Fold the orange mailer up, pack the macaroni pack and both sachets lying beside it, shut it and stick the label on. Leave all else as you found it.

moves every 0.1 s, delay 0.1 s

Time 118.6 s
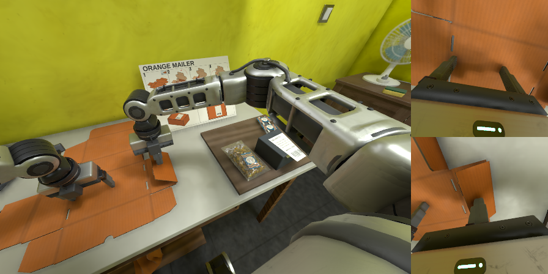C542 R461606329500600501591500542000e531538331 L414613309491598519591500541098e386525244 E474542

R505467503
R514451504e518471504
R520455498500500500500
R526472482503500501500
R530491467506500502500
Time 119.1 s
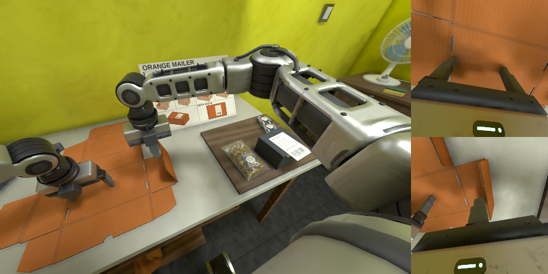C542 R465590328499600501591500542000e537528332 L414612309491598519591500541098e386525244 E474542

R532503459507500502500
R530509460506500502500
R523525470504500502500
R515541483502500501500e502517502
R508552494e498524502
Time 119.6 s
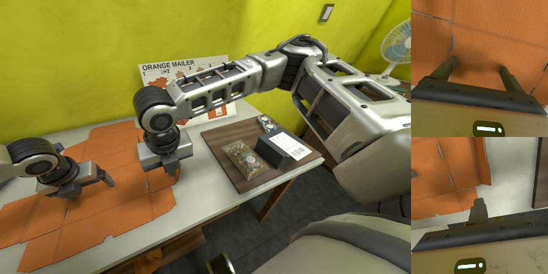C542 R481594309494599513591500542000e548529334 L414612309491598520591500541098e386525244 E474542

R503552499e495526501
R501539501
R499521501
R493508498
R489502496
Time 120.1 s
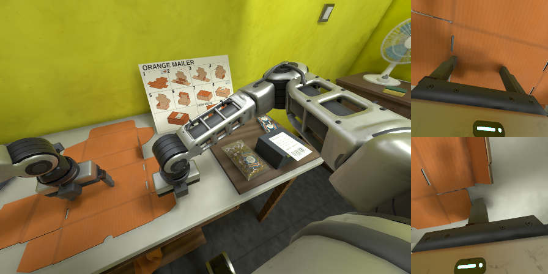C542 R483613308494599513591500542000e546538334 L414612309491598519591500541098e386525244 E474542

R488501496
R492498498
R495492499
R493486498
R490480497
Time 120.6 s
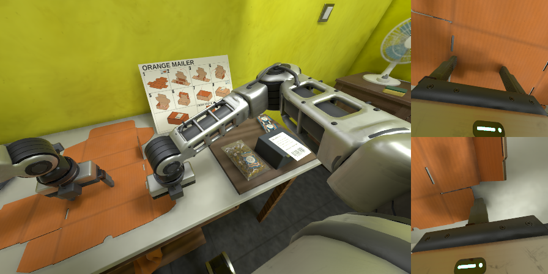C542 R480612307496599513591499542000e543537333 L414612309491598519591500541098e386525244 E474542

R486477495
R476475491
R467477487
R459488484e462494491
R457504483e458501488
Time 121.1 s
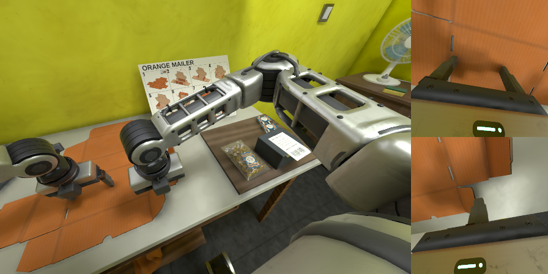C542 R471598302495599513591499542000e531531331 L413612309491598520591500541097e386525244 E474542

R462512484
R468517487
R476525491
R483530494
R491522497
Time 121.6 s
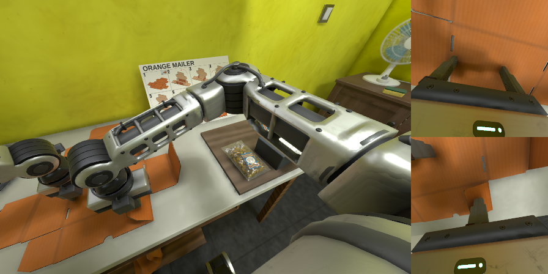C542 R455606295495599513591499542000e518537325 L414613309491598520591500541097e386525244 E474542

hold
hold
R501480502
R502459505
R499453512e508473504
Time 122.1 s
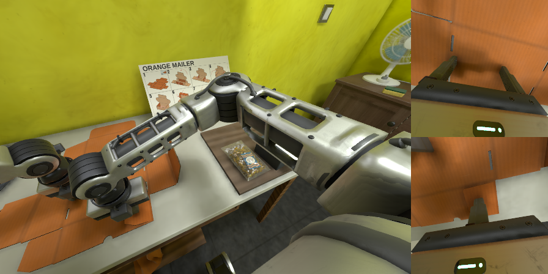C542 R453608294494599513591500542000e516538324 L414613309491598520591500541097e386525244 E474542

R492463520500500500540e504477501 L499510499
R481481531500500500540 L493492500
R472500537500500500540 L483474502
R470518534500501500540 L466470508
R472532528500501500540 L453482511
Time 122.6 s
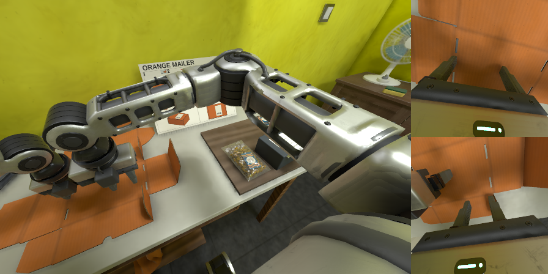C542 R445594308494599513591500542055e515533323 L409606310491598519591500541098e385522239 E474542

R473540525500500500526 L446494513e496503492
R476541522501500500500 L446499513500500500460e498506498
R485532513 L446501512500500500460e499509501
R494522504 L446506512500500500460e501512506
R499514500 L452517511501500501460e503515512
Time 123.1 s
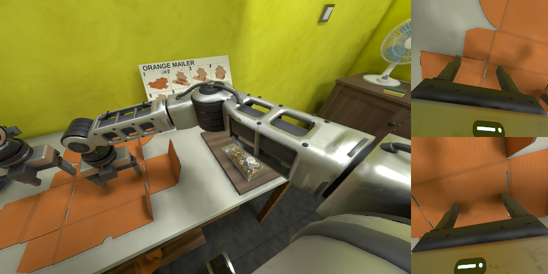C542 R434612318495599513591499541096e507543318 L381604316492598518591500541056e384527238 E474542

R500512500 L461526508501501501460e503522513
L476525504500501501474e503518510
R501513500 L492518503
L506509504
L511503506
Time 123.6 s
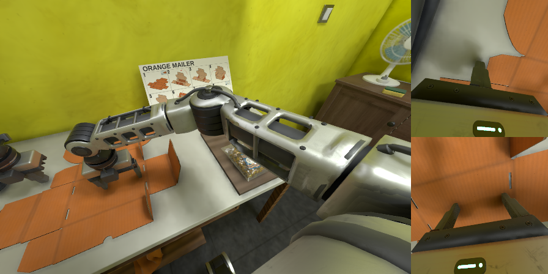C542 R434613319494599513591500541095e507544318 L367613319492598519592500540000e385534243 E474542

L510500505
L504497503
L505492503
L506486504
L509482505
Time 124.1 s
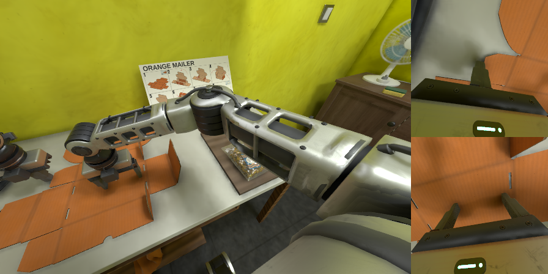C542 R434613319494599513591500541095e507544318 L370611320490598519591501541000e385532243 E474542

L513479507
L523477511
L532478515e506486509
L540490518e509490515
L541505518e511496518
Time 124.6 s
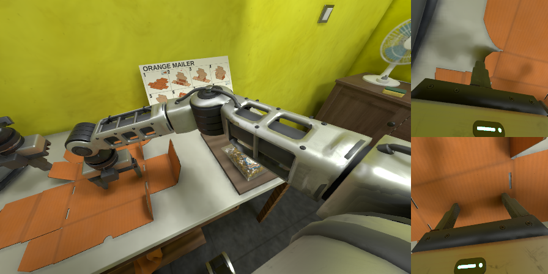C542 R434613319494599513591500541095e507544318 L377599324490598519591501541000e386526244 E474542

L536512516e511502519
L531517515e511506518
L523527511500500499500e510510517
L513531507
L505522503
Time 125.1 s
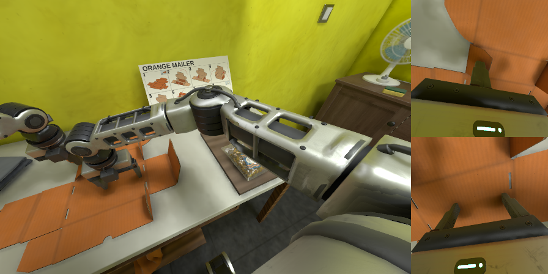C542 R433613319494599513591500541095e507544318 L396608332491598519591500541000e393529255 E474542

L501510501
hold
hold
L495480499
L491458496
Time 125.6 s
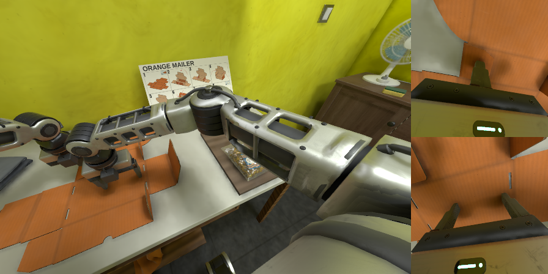C542 R433613319494599513591500541095e507544318 L397611332491598519591500540000e393530255 E474542

L486450491
L481458483e489478476
L474471473e486482469
L469483464
L466494460498500499500
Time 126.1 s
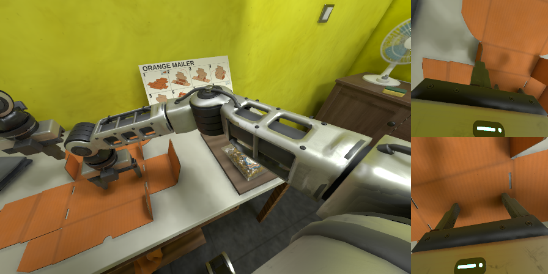C542 R433613319494599513591500541095e507544318 L388590324491598519591500540000e387519244 E474542

L465500459497500499500
L465506460494500498500
L465511459492500496500
L466515460491499496500e495505479
L467517461491499496500
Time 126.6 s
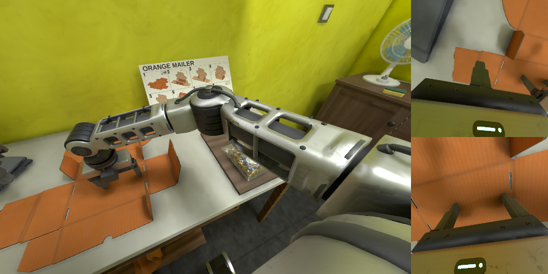C542 R434613319494599513591500541095e507544318 L371590302495599512592500540000e380522225 E474542

L470523464492500497500
L473532467493500497500
L481541475e497520491
L489546484
L495536492
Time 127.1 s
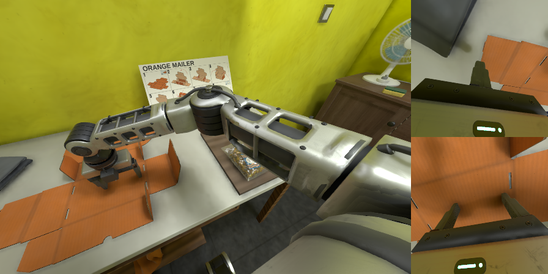C542 R434612319494599513591500541095e507543318 L356606283500600500591500541000e378530218 E474542

L499521499
L506508504
L511503506
L509500505
L504497503
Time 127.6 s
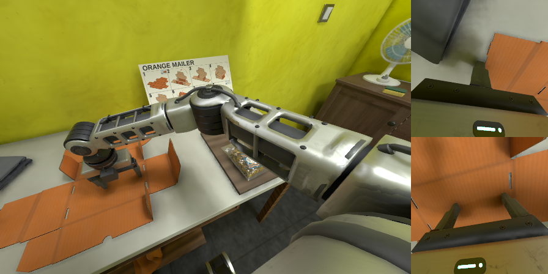C542 R434612319494599513591500541095e507543318 L358613282499600500591501541000e378532218 E474542

L505490503
L507483504
L510477506
L516474508
L526471513
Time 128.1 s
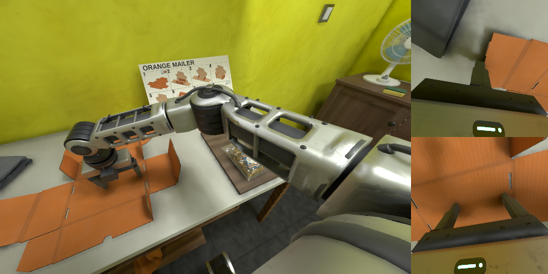C542 R434612319494599513591500541095e507543318 L359605283498600500591502541000e378529217 E474542

L537473518e502486506
L546486522e503487513
L548504523
L543517520
L539521518
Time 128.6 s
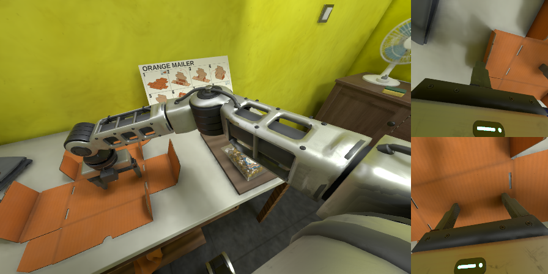C542 R433613319494599513591500541095e507543318 L376597291499600500591501541000e379524221 E474542

L532528514
L523529511
L508501504
L495467498e499487490
L487450491e498480480
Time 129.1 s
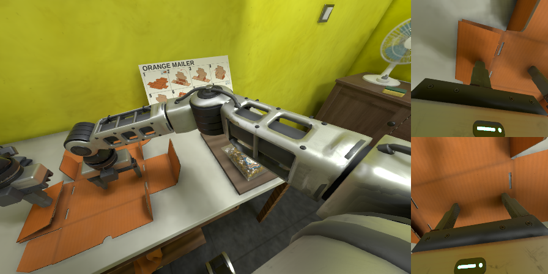C542 R434613319494599513591500541095e507543318 L390603297500600500591500541000e380525228 E474542

L488455484500500500500
L495474469503500501500
L503492455505500502500
L508503447507500503500
L509509450507500503500
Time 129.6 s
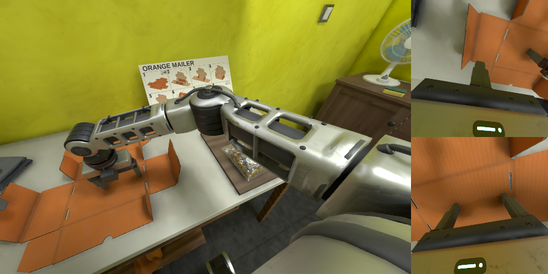C542 R434613319494599513591500541095e507544318 L388588281497600506591500541000e379526203 E474542

L507525463504500502500
L502541478502500501500
L499552490
L498552496
L498538500
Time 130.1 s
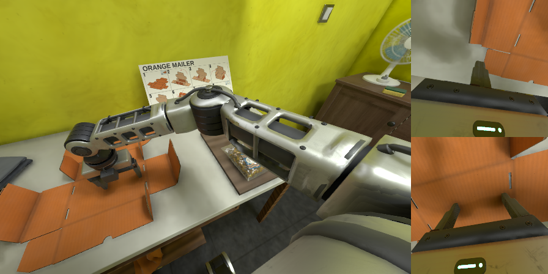C542 R434613319494599513591500541095e507544318 L391603266494599513591500541000e380534190 E474542

L500521501
L506509504
L510502506
L508500505
L504497503
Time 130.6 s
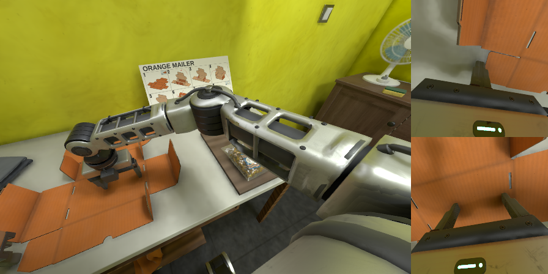C542 R434613319494599513591500541095e507544318 L393614267494599513591500541000e379534195 E474542

L504491503
L506485504
L509481505
L513478507
L522477511
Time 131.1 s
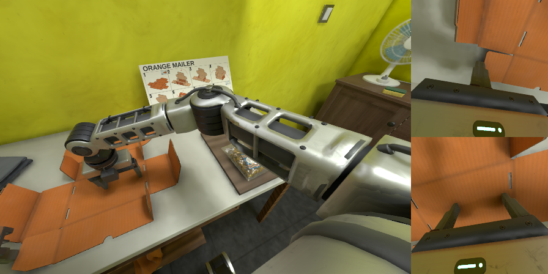C542 R434613319494599513591500541095e507544318 L394608268493599512591501541000e379534195 E474542

L531478515
L539489518
L540503519
L535511517
L531517515
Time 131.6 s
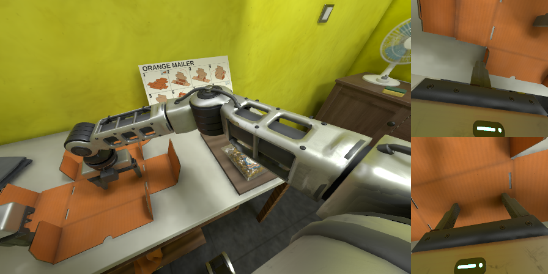C542 R433613319494599513591500541095e507544318 L409600275493599512591501541000e378530207 E474542

L522526511
L514531507
L506522503
hold
hold
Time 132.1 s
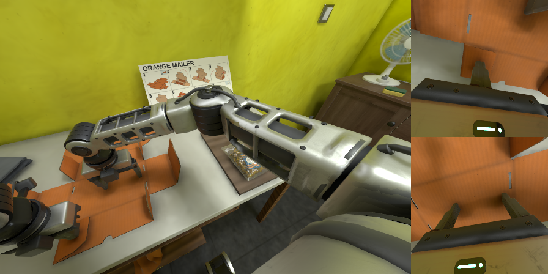C542 R434613319494599513591500541095e507544318 L420611279494599512591500541000e379533222 E474542

L496482499
L493463498
L491457496500501500500
L491463495498503500500
L491476496496508499500
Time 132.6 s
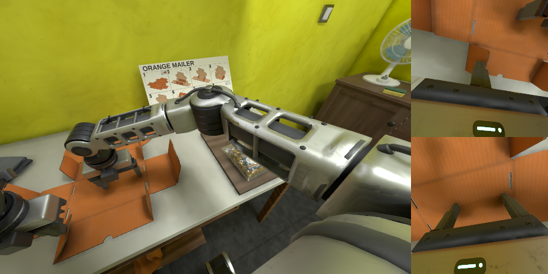C542 R434613319494599513591500541095e507544318 L418599278494599513591500540000e378529215 E474542

L491489497495513498500
L490497496494515498500
L490499496494515499500e500496497
L490500496494515499500
L490500496494518499540
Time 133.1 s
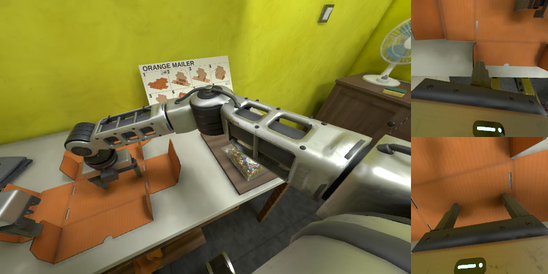C542 R434613319494599513591500541095e507544318 L413592275498600505598500520000e378527211 E474542

L493501497496532500540
L497501499498546500540
L499501501500553500540
L499501501500554500540e500498499
L499501501500555500500
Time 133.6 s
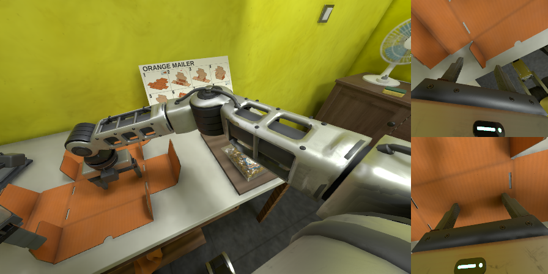C542 R434613319494599513591500541095e507544318 L411592274500600500585500447094e378527211 E474542

L499504501500551500500
L499521501500533500500
L499538501
L500541501
L500533501e500506508
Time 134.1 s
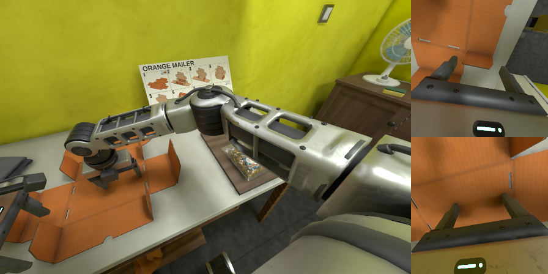C542 R434613319494599513591500541095e507544318 L411600274500600500541500409096e378530212 E474542

L499519500
L499506501500500500500
hold
L499500501500500500466
hold
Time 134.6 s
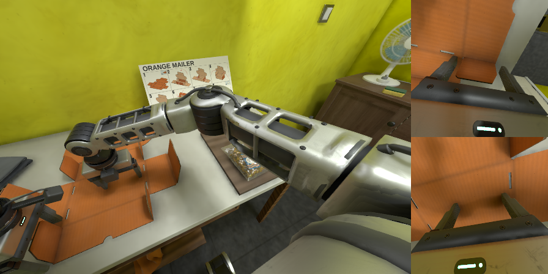C542 R434613319494599513591500541095e507544318 L411609274500600500541500409096e378532214 E474542

hold
hold
L500501501500500500500
L499500501496500498500
L499499502491500496500
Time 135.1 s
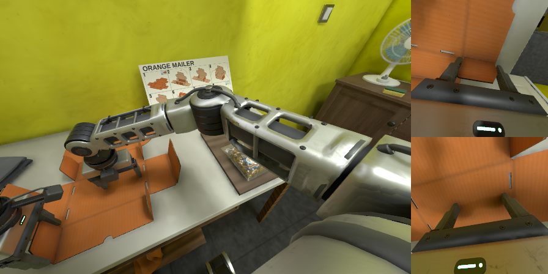C542 R434613319494599513591500541095e507544318 L411608274501600499541499409074e378531215 E474542

L498498504485500494500
L497497505482500493500
L497496505482500492500
L497496506482500492500
L497497507481500492500
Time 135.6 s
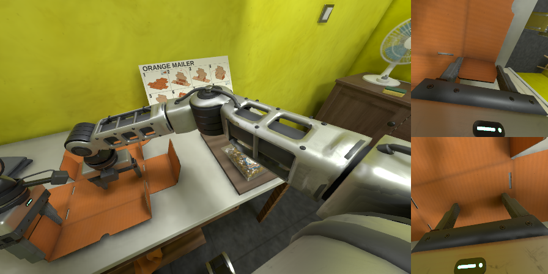C542 R433613319494599513591500541095e507544318 L410606276513595471539468414074e380531229 E474542

L497497507481500492500
L496498508482500491500
L496499509483500492510
L494499512491500496505e512503524
L493497515500500501500
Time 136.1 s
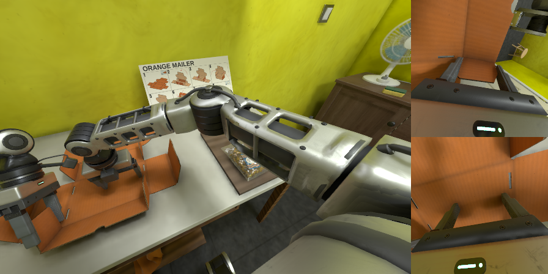C542 R433613319494599513591500541095e507544318 L409603279526577442532437429085e386535245 E474542

L490495520511500505500
L489495522517500507500
L489493522520499509500
L490493522521499509500
L489494523521500509500
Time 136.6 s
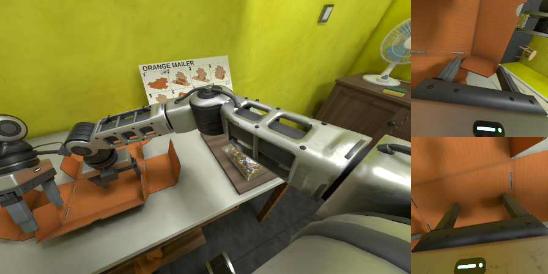C542 R433613319494599514591500540095e506543318 L405598287518590459537456418082e384529240 E474542

L489495523521500509500
L489495522521500509503
L490496521520500509500e495491483
L490497520520500509500
L490495520519500508512
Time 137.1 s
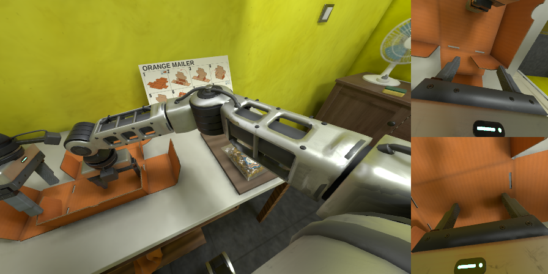C542 R433613319494599514591500540095e507544318 L401594297503600493540492409084e382525232 E474542

L488487525
L484480534
L481485544498500500500
L479497548496500499500
L480512545496500498500e524509548
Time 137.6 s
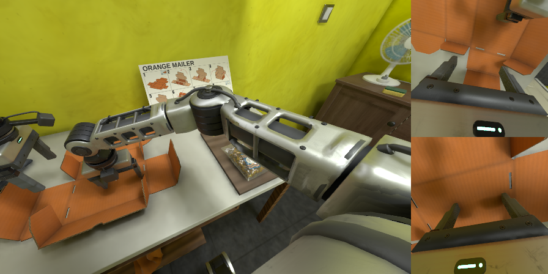C542 R433613319494599514591500540095e507544318 L393587314498600503541504409096e387524244 E474542

L483520537
L490516522499500500500
hold
hold
hold
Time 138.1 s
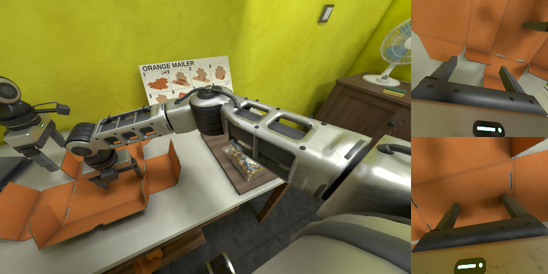C542 R433613319494599513591500540095e507544318 L388592327500600500541500409096e393528256 E474542

L498502501
hold
L499512503
L500530505500501500500
L500541506
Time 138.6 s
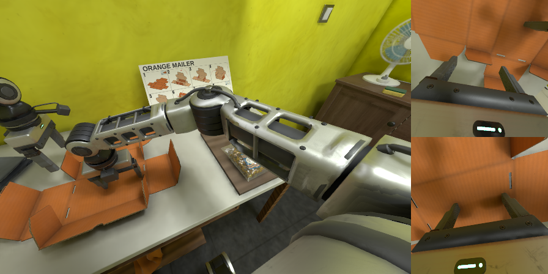C542 R433613319494599514591500540095e507544318 L387594327500600500541500409096e393529256 E474542

L500538504
L499525502500501500500
L499512500
hold
hold
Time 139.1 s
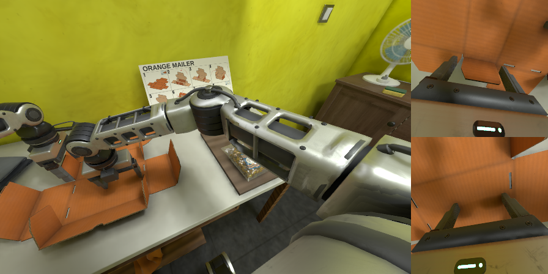C542 R433613319494599513591500540095e507544318 L387609328500600500539500408096e395537258 E474542

L499501501500500500466
hold
hold
hold
L499501501502500501500
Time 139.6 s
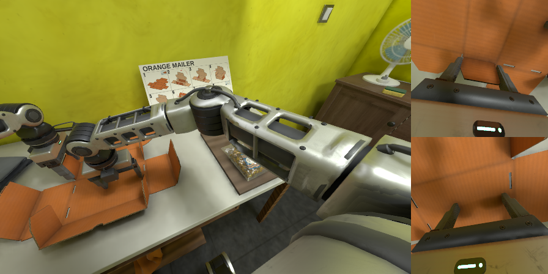C542 R433613319494599514591500540095e507544318 L387609328499600501539501408074e395537258 E474542

Re500507499 L499499500507500503500e489491487
L500498499512500505500
L500497498516500506500
L500497497518500507500
L500497496519500508500
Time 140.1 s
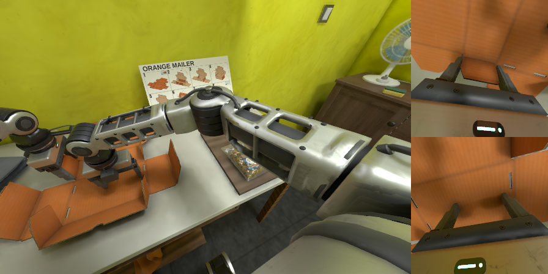C542 R433613319494599514591500540095e507544318 L388607327492598516539518410074e388533249 E474542

L501498496519500508500
L501498495519500508500
L501499495519500507500
L501500494519500507500
L502500492513500505510e494505480
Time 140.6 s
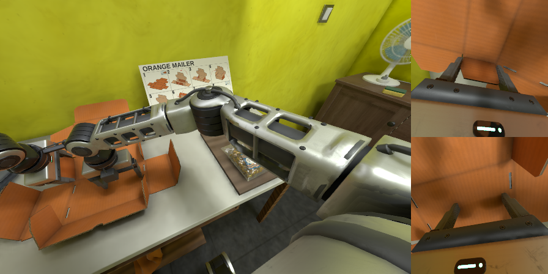C542 R433613319494599514591500540095e507544318 L389604324478583551532556424074e380533231 E474542

L504499488503500501505e497498488
L506496485493500497500
L506496483486500494503
L506498483481500492500
L506497484479500491500
